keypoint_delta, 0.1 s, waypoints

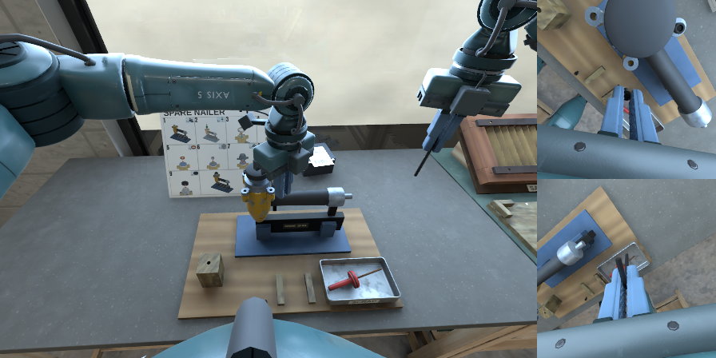R 304 236 355, -1 100 0, 94 1 -34, 4. L 30 337 337, 1 100 0, 75 -1 66, 9. Base. Head -3 42. Camera 589, 0 67 74, 100 0 0

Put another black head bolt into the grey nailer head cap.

R500500500504501498496501501 L477494522495501498506501500 B500500500 E499500
